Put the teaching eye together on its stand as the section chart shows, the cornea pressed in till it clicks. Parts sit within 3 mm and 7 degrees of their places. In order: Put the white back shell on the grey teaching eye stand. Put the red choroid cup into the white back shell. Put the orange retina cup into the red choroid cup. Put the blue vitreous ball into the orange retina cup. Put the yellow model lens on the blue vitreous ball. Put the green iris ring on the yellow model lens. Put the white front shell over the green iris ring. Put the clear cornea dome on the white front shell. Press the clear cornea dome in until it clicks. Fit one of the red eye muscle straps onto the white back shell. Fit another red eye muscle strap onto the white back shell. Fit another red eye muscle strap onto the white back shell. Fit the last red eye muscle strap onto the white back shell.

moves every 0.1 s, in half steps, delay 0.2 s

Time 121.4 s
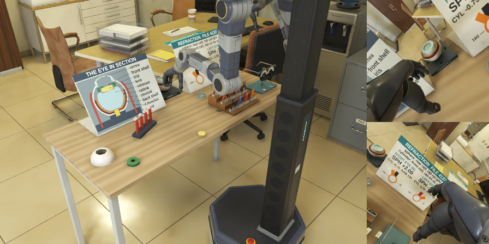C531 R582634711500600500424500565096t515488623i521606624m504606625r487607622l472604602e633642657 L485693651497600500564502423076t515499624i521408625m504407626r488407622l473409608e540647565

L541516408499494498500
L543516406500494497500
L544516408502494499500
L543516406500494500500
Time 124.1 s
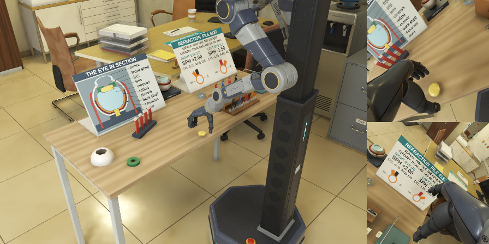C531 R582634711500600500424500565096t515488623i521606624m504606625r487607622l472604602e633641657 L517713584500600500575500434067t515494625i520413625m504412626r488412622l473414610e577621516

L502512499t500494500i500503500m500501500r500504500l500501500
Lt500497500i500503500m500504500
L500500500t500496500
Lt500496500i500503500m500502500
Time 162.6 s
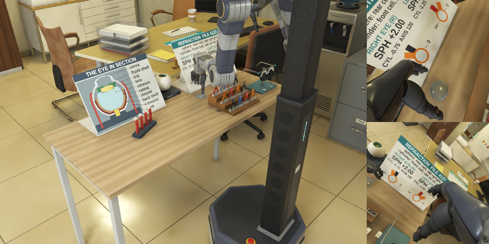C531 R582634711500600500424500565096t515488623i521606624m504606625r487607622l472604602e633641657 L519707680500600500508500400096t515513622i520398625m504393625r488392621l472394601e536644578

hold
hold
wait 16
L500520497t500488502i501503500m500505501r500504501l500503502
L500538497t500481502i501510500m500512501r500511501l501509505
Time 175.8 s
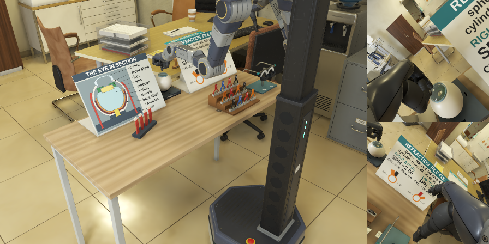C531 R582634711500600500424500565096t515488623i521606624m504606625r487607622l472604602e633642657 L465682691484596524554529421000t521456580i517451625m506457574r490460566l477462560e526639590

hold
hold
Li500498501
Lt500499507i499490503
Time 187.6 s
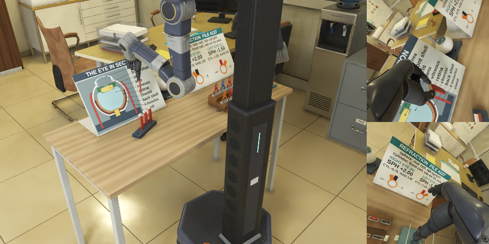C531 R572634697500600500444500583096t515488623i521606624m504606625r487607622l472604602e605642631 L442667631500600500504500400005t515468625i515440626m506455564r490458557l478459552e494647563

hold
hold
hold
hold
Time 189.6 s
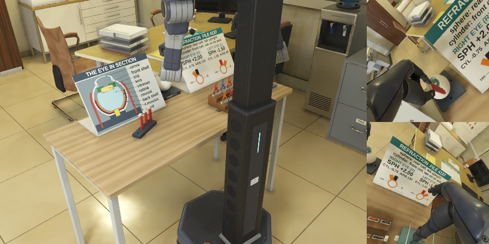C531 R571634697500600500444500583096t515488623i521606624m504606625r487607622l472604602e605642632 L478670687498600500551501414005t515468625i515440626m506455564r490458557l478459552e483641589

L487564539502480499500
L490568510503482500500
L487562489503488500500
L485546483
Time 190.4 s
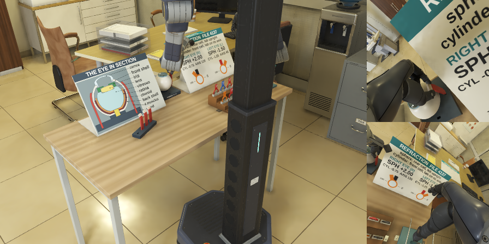C531 R571634697500600500444500583096t515488623i521606624m504606625r487607622l472604602e605642631 L475691701498600502568502426005t515468625i515440626m506455564r490458557l478459552e484635602

hold
hold
L498498497
hold
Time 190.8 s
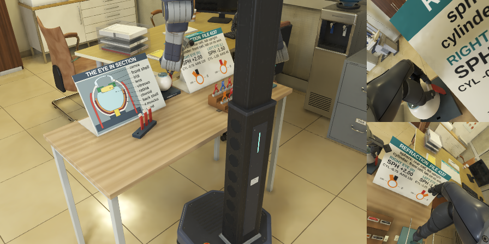C531 R571634697500600500444500583096t515488623i521606624m504606625r487607622l472604602e605642631 L475691701498600502568502426005t515468625i515440626m506455564r490458557l478459552e484636602

hold
hold
L496502495499498498500
L494506495
L494506495
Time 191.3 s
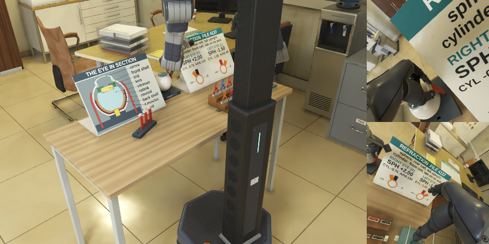C531 R571634697500600500444500583096t515488623i521606624m504606625r487607622l472604602e605642631 L475692701499600501568502427005t515468625i515440626m506455564r490458557l478459552e484635602

L498506497
L499506496
L500504497
hold
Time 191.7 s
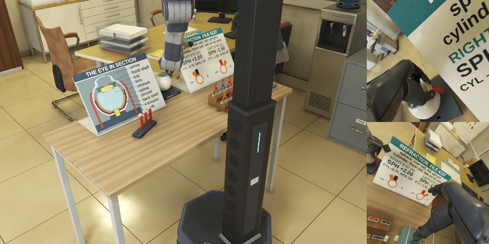C531 R571634697500600500444500583096t515488623i521606624m504606625r487607622l472604602e605642631 L474693701499600501568501427005t515468625i515440626m506455564r490458557l478459552e484635602

hold
hold
L499504496
L499508496
L499508498
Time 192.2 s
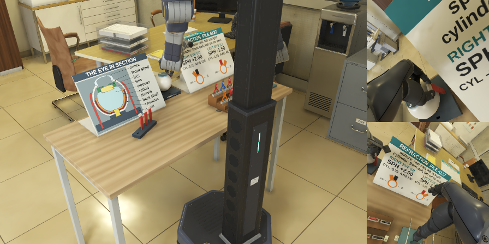C531 R571634697500600500444500583096t515488623i521606624m504606625r487607622l472604602e605642631 L474694701499600501568502427005t515468625i515440626m506455564r490458557l478459552e484635602

L499506498
hold
hold
L500498497
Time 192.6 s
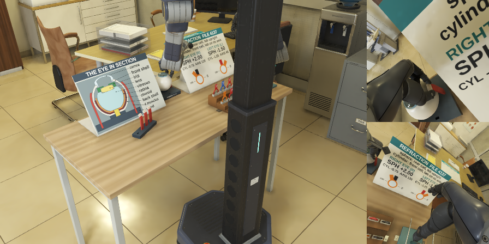C531 R571634697500600500444500583096t515488623i521606624m504606625r487607622l472604602e605642631 L474695701499600501568502427005t515468625i515440626m506455564r490458557l478459552e484635602

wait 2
Ri499500500m500493500r500499500
Ri497500500m500467494r500480501l501492504
Ri495500500m501445473r501448487l503463506
Rm502451457r502439457l507439486
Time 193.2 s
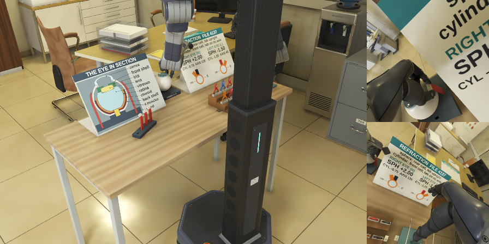C531 R571634697500600500444500583096t515488623i520606624m504601625r487605622l472604602e605642631 L474696701499600501568501427005t515468625i515440626m506455564r490458557l478459552e484635602

Ri497500500m502475462r502461448l506449460
Rm501493480r502488463l504476457
Rm500498493r501499489l500496474
Rm500499495r500500498l500501490
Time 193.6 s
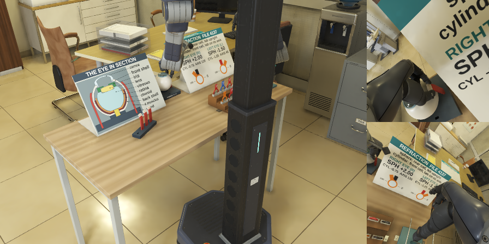C531 R571634697500600500444500583072t515488623i515605624m506544579r490540571l479538571e605642631 L474696701499600501568501427005t515468625i515440626m506455564r490458557l478459552e484635602

Rt500504501i500492501m500500496r500500497l500501495 Lt502494498i501506498
Rt500512501i500484501 Lt500498500i500502500
Rt500513501i500485501 Lt500501500i500499500
Rt500513500i500487500 Lt500502500i500498500
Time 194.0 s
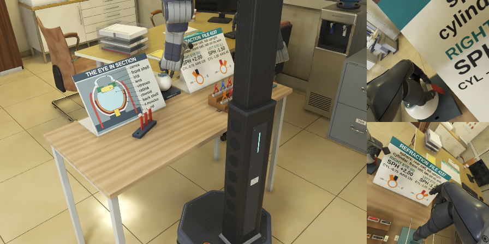C531 R571634697500600500444500583061t515493624i515595625m506544574r490540567l478539560e605642631 L474696701499600501568501427006t516469625i515439626m506455564r490458557l478459552e484635602

Rt500512500i500487500 Lt500503500i500497500
Rt500513500i500488500 Lt500504500i500496500
Rt500512500i500488500 Lt500508500i500491500m500499503r500501504l500501503
Rt500511500i500488500 Lt500506500m500499504
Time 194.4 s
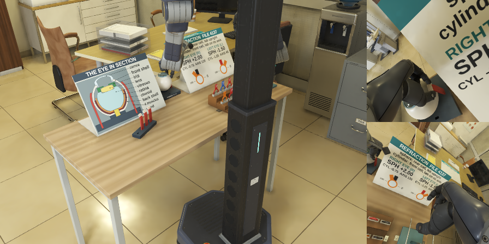C531 R571634697500600500444500583039t515508624i515580625m506544574r490540566l478539559e605642631 L474696701499600501568501427010t515471625i515436626m506455564r490458557l478459552e484635602

Rt500509500i500495500 Lm500501506
Rt500509500i500495500 Lm500500504r500500502l500500502
Rt500501499i500495499 Lm500500502r500500502
Rt501515496i502480494m500500498r500501498l500500498 Lm500500502r500500502
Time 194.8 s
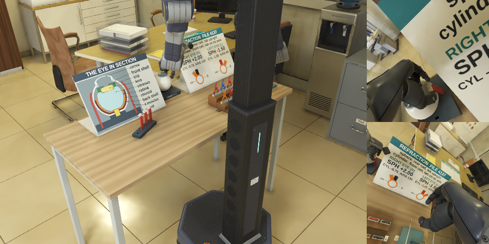C531 R571634697500600500444500583018t515523625i515569625m506543574r490540566l478539559e605642631 L474696701499600501568501427021t515478625i516428626m506456570r490459561l478460555e484635602

Rt500504500i500499500m500500501r500501500l501500500 Lm500500502r500500502l501500502
Rt499501501m500500501 Lm500500502r500500502
Rt500503500i500500501m500500501r500499500l500500501 Lm500500502r500500502
Rt502519494i503481493m500500497r500500497l500500498 Ll500500501
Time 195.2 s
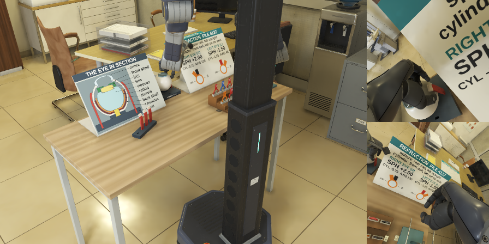C531 R571634697500600500444500583009t515529624i516562625m506544575r490541566l479539559e605642631 L474696701499600501568501427021t515478625i516428626m506455572r490459564l478460558e484635602

R495500494500498500500t500499501i499503501m500500499r499500500l500500501 Lm500501501r500501501
R469508478500486500500m500500501r500500501l500500501 Lm500501501r500501501l500501501
R440516462500474500500
R426518453500466500500
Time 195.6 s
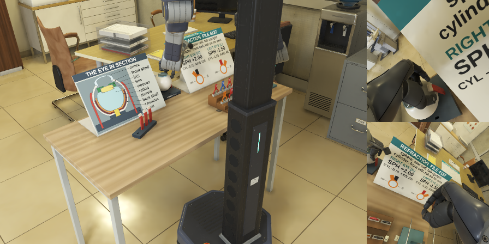C531 R568635696500600500440500580005t515532624i516561625m506544574r490540566l479539559e604642631 L474696701499600501568501427021t515478625i516428626m506456574r490460566l478460559e484635602

R423520450500464500500
R421522449500464500500 Ll501500500
R421522449501464502500 L500496497
R423522450501464502500 L500480497
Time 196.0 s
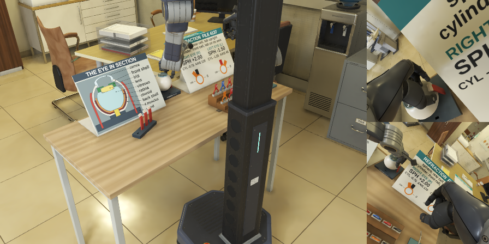C531 R551640686500600500421500562011t515529625i515565626m506544575r490540566l479539560e593645625 L474696701499600501568501427021t515478625i516428626m506457574r490460566l478461559e484635602

R423522450500464500500 L499462496
R423522450500464500500 L495444494503506500500
R423522450500464500500 L492430489506512501500
R424524447500464500500 L482420476507516500500
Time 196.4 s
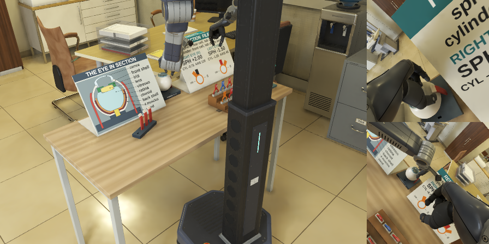C531 R536644677500600500409500541011t515528625i515565626m506544575r490540566l479539560e585646620 L474690701499600501568502427021t515478625i516428626m506457574r490460566l479461559e484636602

R428526446500464500500 L473414463510520500500
R428526446501464502500 L464418452511522502500
R430528445501466502500e532498544 L457426445511522502500
R431530444498466501500e533494565 L451436440511522502500
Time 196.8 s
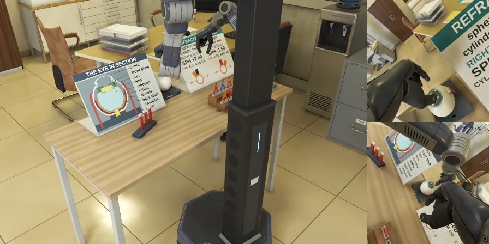C531 R519650665501600500401501514011t515528625i515565626m506544575r490540566l479539560e583646619 L469672695499600508557508418021t515478625i516428626m506457574r490460566l479461559e482640593

R431530444498464501500e525490581 L447440435510522503500
R433532445500464503500e508488581 L446442433511522505500
R434532444500464503500 L446444433511522505500
R433532443500466503500 L446444433511522505500
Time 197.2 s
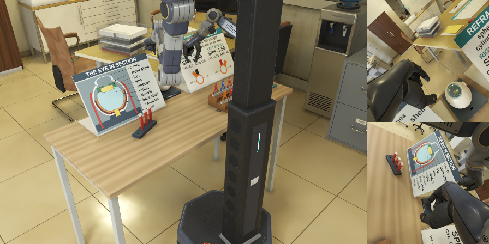C531 R504657653501600500401501486011t515528625i515565626m506544575r490540566l479539560e590645632 L458658682499599517543516411021t515478625i516428626m506457574r490460566l479461559e482644581

R433532443500466503500 L446444433511522505500
R436532443498464501500 L446444433511522505500
R434532444500464503500 L446444433510522507500
R433532443500466503500 L446444433510522507500
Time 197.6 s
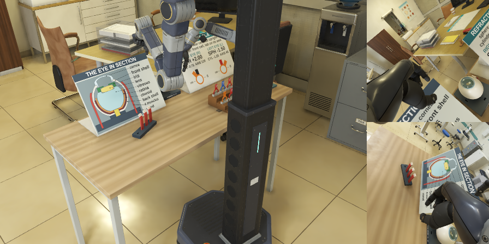C531 R488666639501600500410501457011t515528625i515565626m506544575r490540566l479539560e582640653 L445644666499596527525527407021t515478625i516428626m506457574r490460566l479461559e482645573

R433532443500466503500 L449444433509522506500
R434530444500466503500 L451446437509520506500
R434530444498466501500 L457454445509518506500
R434532444498464501500 L475472469505510504500
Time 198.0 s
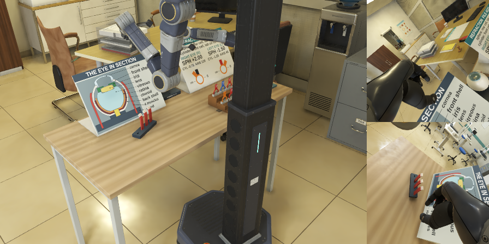C531 R473674626501600501425501434011t515528625i515565626m506544575r490540566l479539560e564634661 L433631652499594535508535407021t515478625i516428626m506457574r490460566l479461559e477644574

R434534444498464504500 L493490490
R441536449498466504500
R448538453500470503500
R464538467500480503500
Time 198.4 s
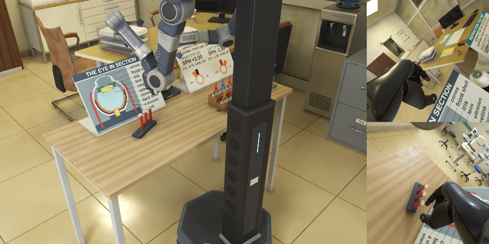C531 R460681615501600501443501418011t515528625i515565626m506544575r490540566l479539560e549628660 L429628648499593538503538407021t515478625i516428626m506457574r490460566l479461559e474643574

R479536481498490501500
R491522492498496501500
hold
hold
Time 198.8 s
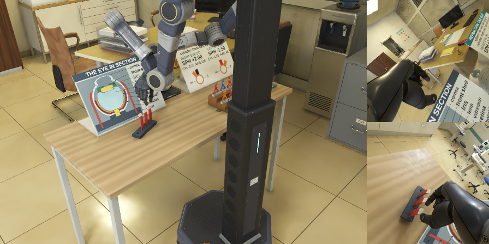C531 R453690609501600501455501411011t515528625i515565626m506544575r490540566l479539560e535624652 L429628648499593537504537407021t515478625i516428626m506457574r490460566l479461559e474643574

hold
hold
hold
L504500499
L506500501
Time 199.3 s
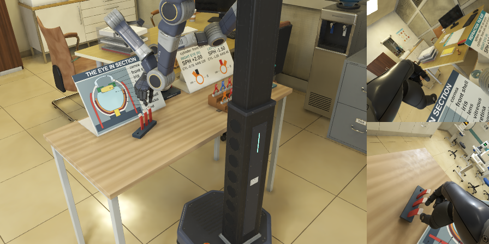C531 R453690609500600500455500411011t515528625i515565626m506544575r490540566l479539560e535624652 L429628648499593537503537407021t515478625i516428626m506457574r490460566l479461559e474643574

hold
R504498499
hold
hold
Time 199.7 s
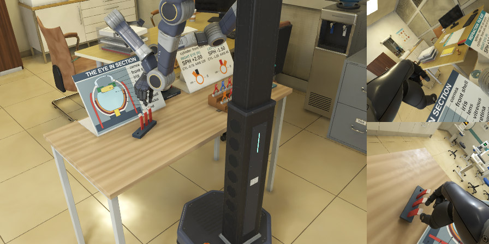C531 R453690609500600500455500411011t515528625i515565626m506544575r490540566l479539560e535624652 L430628648499593537504537407021t515478625i516428626m506457574r490460566l479461559e474644574

R505514504e500498500
R509530506498500501500e500502497
R508534504
R504528502
